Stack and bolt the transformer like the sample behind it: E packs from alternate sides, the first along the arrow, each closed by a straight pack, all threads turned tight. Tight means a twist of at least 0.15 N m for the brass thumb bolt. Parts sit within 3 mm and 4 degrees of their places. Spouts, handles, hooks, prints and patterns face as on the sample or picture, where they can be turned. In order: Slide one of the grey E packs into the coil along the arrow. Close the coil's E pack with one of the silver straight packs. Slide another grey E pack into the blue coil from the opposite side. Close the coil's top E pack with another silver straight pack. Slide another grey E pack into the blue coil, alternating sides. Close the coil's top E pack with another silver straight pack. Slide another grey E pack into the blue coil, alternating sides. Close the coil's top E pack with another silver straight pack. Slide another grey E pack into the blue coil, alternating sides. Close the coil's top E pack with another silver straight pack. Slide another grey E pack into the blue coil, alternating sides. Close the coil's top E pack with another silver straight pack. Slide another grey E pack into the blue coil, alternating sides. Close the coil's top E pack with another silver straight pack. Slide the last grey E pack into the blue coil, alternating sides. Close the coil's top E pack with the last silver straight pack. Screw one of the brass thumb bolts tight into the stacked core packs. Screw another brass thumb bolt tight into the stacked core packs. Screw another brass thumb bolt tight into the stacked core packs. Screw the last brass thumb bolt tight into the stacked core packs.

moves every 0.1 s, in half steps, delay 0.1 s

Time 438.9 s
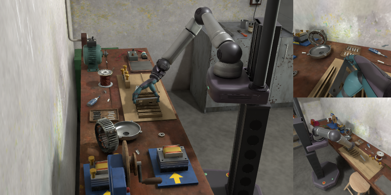C527 R503730679509581442403494477096t515484620i521617618m504612622r487611619l473605602e579626738

R504514480545500508500
R505516482545500506500
R503516483545500508500
R504516485545500508500
R504518485545500508500e468508493
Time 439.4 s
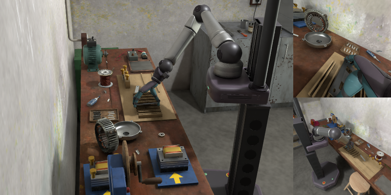C527 R504735677504596473403497475096t516484620i521617618m504612622r487611619l473605602e577622736

R503518488545500506500e460512490
R502520490545500506500t498506502i501487505m499498500r500495502e452516487
R503520492545500506500e442516480
R504520494545500506500e436518476
R503520497540500506500t499506501i500491503m500499500r500497501e438518476
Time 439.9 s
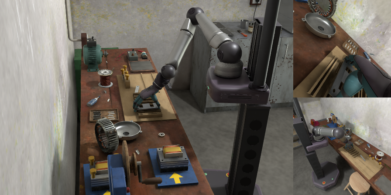C527 R504740676498600507403500475096t515482620i521616619m504611622r487610620l473605602e568625734

R503512497527500505500t500502500i500497501m500499500r500499500l500501500e456514481
Rt501499499i500501499m500501499r500501499
Rt499497499i500503498m500504498r500503498l500503498
Rt502495498i500504497m500505497r500504497l500504497
R502500499t501496498r500503498
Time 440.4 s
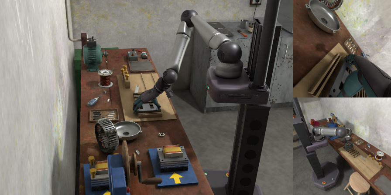C527 R504742676495598521403501475096t514480618i521619616m504614620r487613618l473607600e560628731

Ri500501500
Rt498499499
R502496499t500500499
R502482499t501500500
R502464499t502499500i500499500m500501500r500504497l500506495
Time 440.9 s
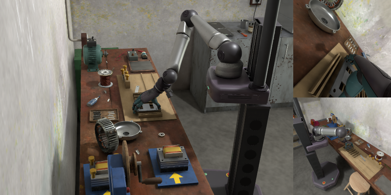C527 R504742676496598521403501475096t514477616i521620616m504616618r487615617l473610598e560628730

R502440499t501499500l500507494
R502424499t500499499i500499500m500502499l499505496e521414475
R502414499t500499499e527404468
R502420499r500501500e530408464
R502444499t500499500e521436473
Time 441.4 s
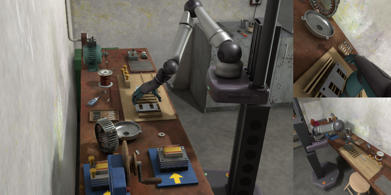C527 R504728676495598522403501475096t516476616i521619616m504618617r487619614l472616593e563613726

Re511470486
hold
Ri500499501
hold
R502498499
hold
Rm500499501
Rt500503502i499497502m500488503r500491503l500498502
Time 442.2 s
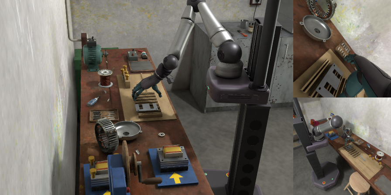C527 R504723676496598522403501475096t515475616i521618617m504619617r487620614l472616593e566605723

Rt502507505i496492505m500449494r500457502l501481511
Rt501510506i495489506m501432470r502428478l505442507
Rt502509505i496491505m502446456r503437453l507428478
Rt498506503m502477469r504468457l506449455
Rm501495488
